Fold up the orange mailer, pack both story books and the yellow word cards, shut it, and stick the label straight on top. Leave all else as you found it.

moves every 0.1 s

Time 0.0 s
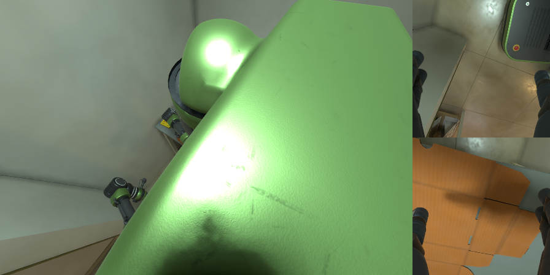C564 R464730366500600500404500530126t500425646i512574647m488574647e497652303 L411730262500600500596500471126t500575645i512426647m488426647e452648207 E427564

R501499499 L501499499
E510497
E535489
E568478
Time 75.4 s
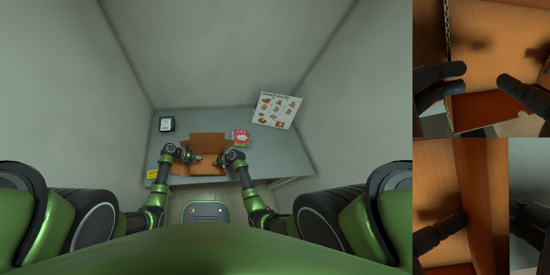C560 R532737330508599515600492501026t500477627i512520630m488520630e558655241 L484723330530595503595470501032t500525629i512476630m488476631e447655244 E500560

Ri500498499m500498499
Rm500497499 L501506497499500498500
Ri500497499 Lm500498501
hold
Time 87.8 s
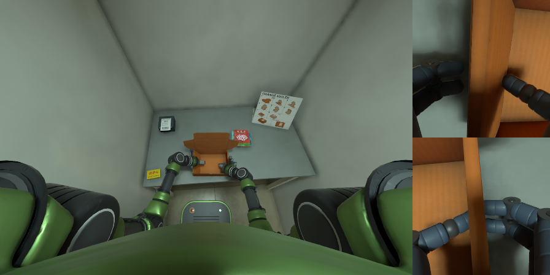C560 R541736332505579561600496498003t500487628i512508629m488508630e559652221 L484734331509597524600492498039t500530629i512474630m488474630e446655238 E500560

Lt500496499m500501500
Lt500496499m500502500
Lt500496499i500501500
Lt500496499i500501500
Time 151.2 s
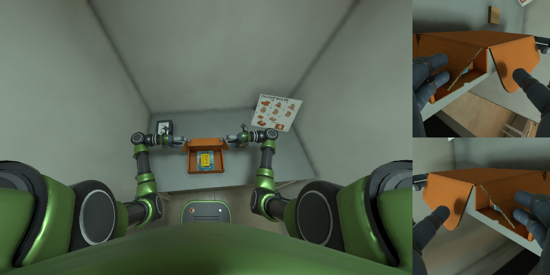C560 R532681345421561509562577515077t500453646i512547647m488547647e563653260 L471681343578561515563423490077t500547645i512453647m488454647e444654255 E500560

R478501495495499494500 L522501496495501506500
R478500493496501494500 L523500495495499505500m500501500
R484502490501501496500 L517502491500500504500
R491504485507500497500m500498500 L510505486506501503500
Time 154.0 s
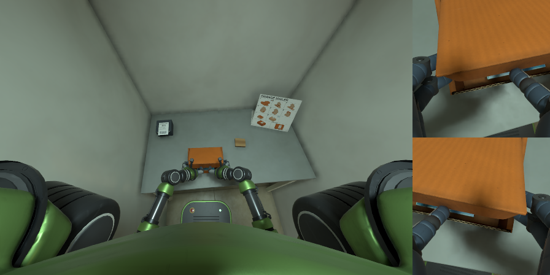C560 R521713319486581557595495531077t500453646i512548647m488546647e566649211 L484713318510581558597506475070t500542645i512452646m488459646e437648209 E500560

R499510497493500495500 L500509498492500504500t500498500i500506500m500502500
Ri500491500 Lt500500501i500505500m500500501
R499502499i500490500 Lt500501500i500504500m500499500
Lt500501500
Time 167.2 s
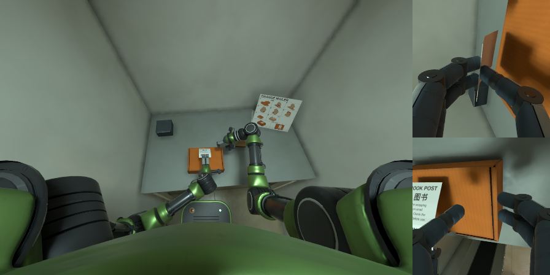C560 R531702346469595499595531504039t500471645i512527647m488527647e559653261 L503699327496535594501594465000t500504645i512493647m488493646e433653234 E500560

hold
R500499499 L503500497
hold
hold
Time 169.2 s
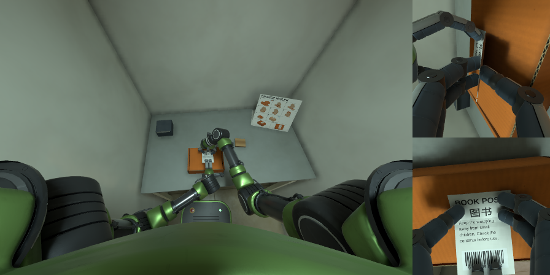C560 R505716345500600500600500504039t500471645i512527647m488527647e551652264 L506712324497548588501588452000t500504645i512493647m488493646e437654237 E500560

R501502492 L501505502483500499500
R501502487i500501500 L501504504483500499500
R501502484 Lt500478487
R501503483
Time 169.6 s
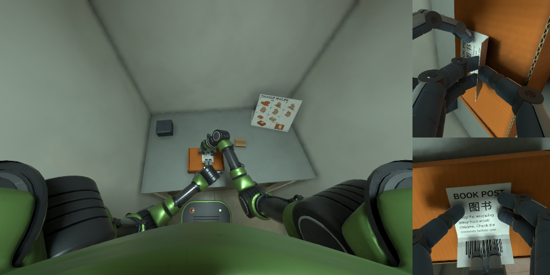C560 R506716342500600501600500504039t500471645i512527647m488527647e552653261 L506714325497563578502578437000t500504645i512493647m488493646e441655238 E500560

R501505487m500501500 L501500500498500500500
R501507491
Rm500502500
Rt500499501
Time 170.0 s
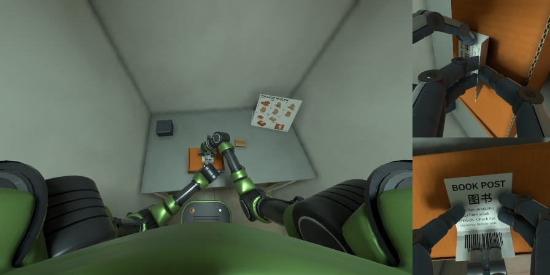C560 R505717340500600501600500504039t500472645i512528646m488527646e552654259 L506714325497565576502576435000t500504645i512493647m488493646e442655239 E500560

Rm500502501
hold
hold
R501508496 L500498500t500489494i500513494m500511494
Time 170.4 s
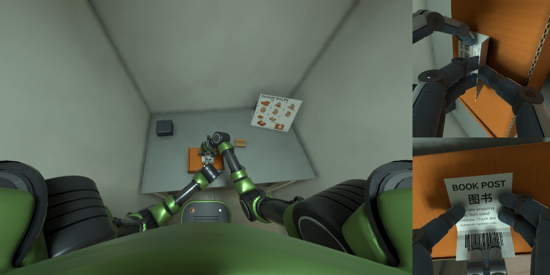C560 R505717340500600501600500504039t500472645i512528646m488527646e553654259 L506714325497565576502576435000t500504645i512493647m488493646e442655239 E500560

R501509496t500498501i500500501m500502501 L500497500t500499500i500501500m500501500
L500497498t500501500i500498500m500498500
L501498495t500502500i500497500m500497500
Ri500499501m500502502 L501499493t500503499i500496499m500496499
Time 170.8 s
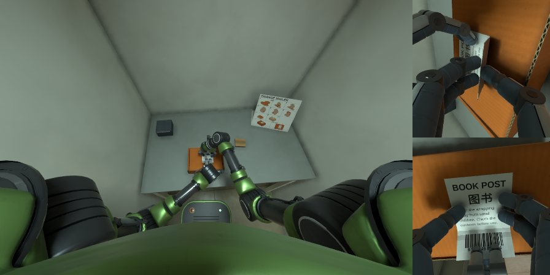C560 R505717340500600501600500504039t500472645i512528646m488527646e552654259 L506713325497565576502576435000t500508646i512491647m488491646e441655239 E500560

Rt500497501 L501499491t500507499i500493500m500493500
Rm500503502 L501498490t500507499i500494500m500495501
L501498487t500505498i500496500m500497501
Rt500497501 L501497483t500502498
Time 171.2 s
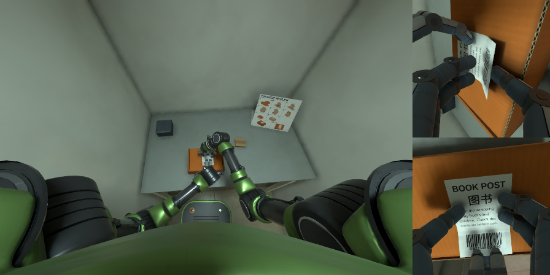C560 R505717339500600500600500504039t500471645i512527646m488527647e552654259 L506714322497564577502577436016t500519646i512485647m488485647e440655238 E500560

L500497479
L500496477
L501495475t500497498
L501495480t500496498
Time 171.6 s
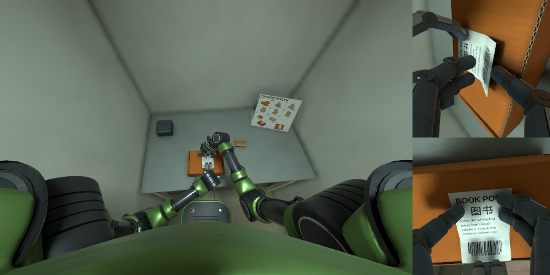C560 R505717339500600500600500504039t500471645i512526646m488528647e552654259 L507713316497564577502577436017t500520646i512485647m488485647e437654237 E500560

Ri500502501
Ri500503501 Lt500495497
L500498495t500497499
R502510498i500504502 Lt500499501
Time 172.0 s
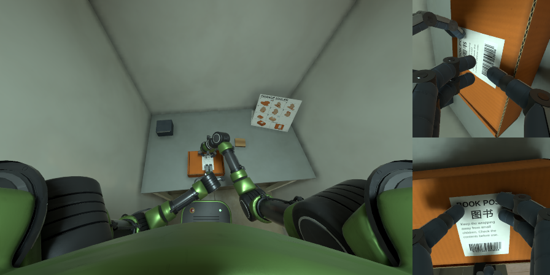C560 R505717340500600501600500504039t500471645i512526646m488528647e552654260 L507712314497564577502577436013t500515644i512485647m488485647e436654237 E500560

hold
hold
Ri500505501 L500501502
Rm500502501
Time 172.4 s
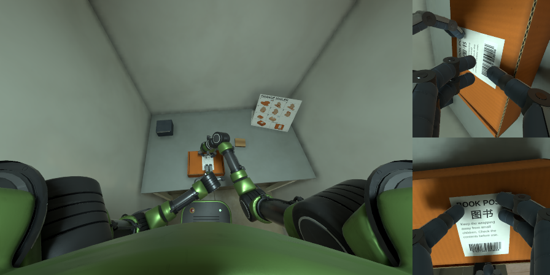C560 R505717340500600501600500504039t500471646i512526646m488528647e552654259 L507712314497564576502576436013t500515645i512485647m488485647e436654237 E500560

Ri500506501
hold
hold
R501506497i500506502 L489495494
R500503494499499500500i500507502 L477490488
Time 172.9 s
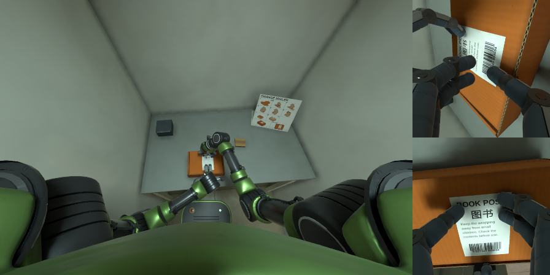C560 R505716339500600501600500504039t500471646i512527647m488528647e552654259 L505711313497565576502576436013t500515645i512485647m488485647e435654236 E500560

R500502489 L460487483
R501502484i500506501m500502500 L448486482
R501503481 L440487483499499500500
R502503480t500501500 L438487484
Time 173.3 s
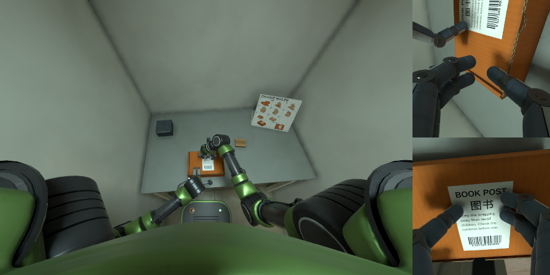C560 R505716335500600501600500505044t500469646i512531647m488530647e554654255 L487707307498566576503576435013t500515645i512485647m488485647e422649224 E500560

R502503481m500499500 L437488485499499500500
R502503482i500501501m500498500 L439488486499499500500
R502503482i500499500 L446490488
R502504480 L457492490
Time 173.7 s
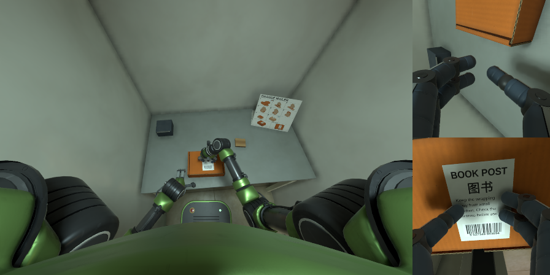C560 R506717329500600501600500505042t500470646i512531647m488528647e556655251 L466703303497567574503574433013t500515645i512485647m488485647e419641204 E500560

R502504479t500501499i500498500 L473495494500500501500
R502504478i500498500 L488497497
R502504479i500498500
R501503481
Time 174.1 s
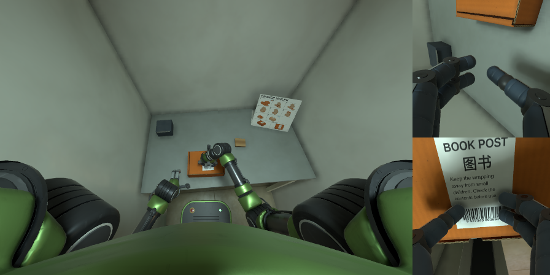C560 R506717323500600501600500505039t500471645i512528646m488528647e558655245 L461702302497567574503574433013t500515645i512485647m488485647e423638196 E500560

R501503485
R501502490
R501498494i500500501
R501493497
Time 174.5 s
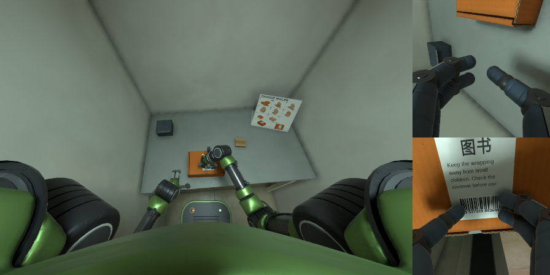C560 R506717319500600500600500505039t500471645i512528647m488528647e559655242 L461702302497567574503574433013t500515645i512485647m488485647e423638196 E500560

R501492499
hold
Ri500500499
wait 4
L500500499
R500500499 L500499498
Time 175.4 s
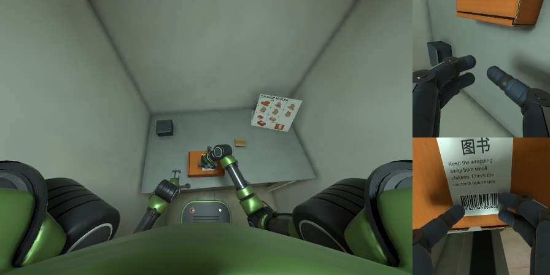C560 R506715319500600500600500505039t500471645i512528646m488528647e559655242 L461702302497567574503575433013t500515645i512485647m488485647e423638196 E500560

hold
hold
hold
R503487499t500495500i500504500m500504499 Lt500504500i500496500m500496500
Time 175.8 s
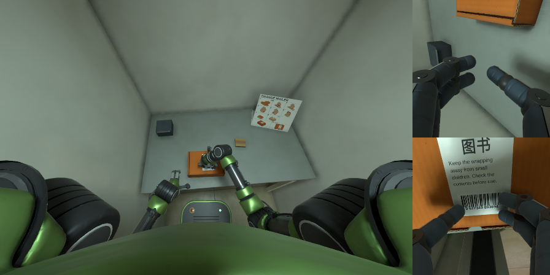C560 R506715319500600500600500505039t500471645i512528646m488528647e559655242 L461702301497567574503575433013t500515645i512485647m488485647e423638196 E500560

R509474499t500487500i500512500m500513499 Lt500513500i500488500m500487500
R525467497t500480500i500519500m500519499 Lt500521500i500480500m500479500
R542468494t500484500m500516500 Lt500526500i500474500m500474500
R557471492 Lt500523500i500476500m500477500
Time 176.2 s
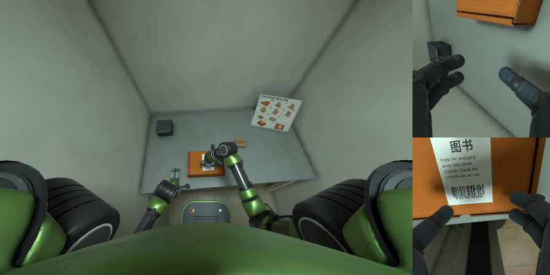C560 R513705318499600500600501505072t500455645i512543647m488543646e560655238 L461702301497567574503574433049t500534646i512468647m488468647e423638196 E500560

R564474491
R567476491
R566477491
R559481491
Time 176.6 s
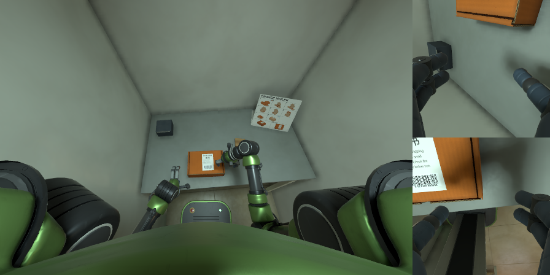C560 R536696316499600501600501505078t500452645i512547646m488547647e558654231 L461702302497567574503575433078t500548646i512453647m488453647e422638196 E500560

R547484493
R529490496
R514495498
hold
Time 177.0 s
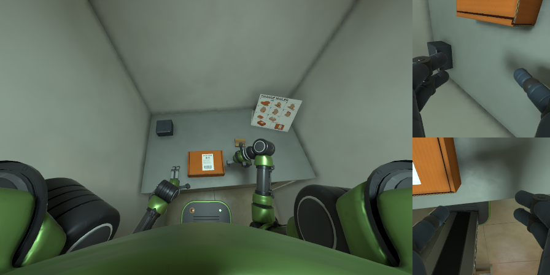C560 R548692314499600500600501505079t500451645i512547646m488547647e556654231 L461702301497567574503575433079t500549646i512452647m488453647e422638196 E500560

L500500500
hold
hold
hold
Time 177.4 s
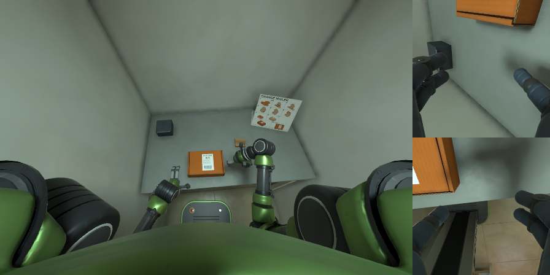C560 R549692314500600500600500505079t500451645i512547646m488547647e556654231 L461702302497567574503575433079t500549646i512452647m488453647e423638196 E500560

hold
hold
hold
hold
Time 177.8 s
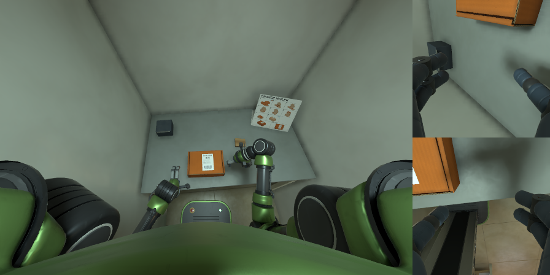C560 R549692314500600500600500505079t500451645i512547646m488547647e556654231 L461702302497567574503575433079t500549646i512452647m488453647e423638196 E500560

done
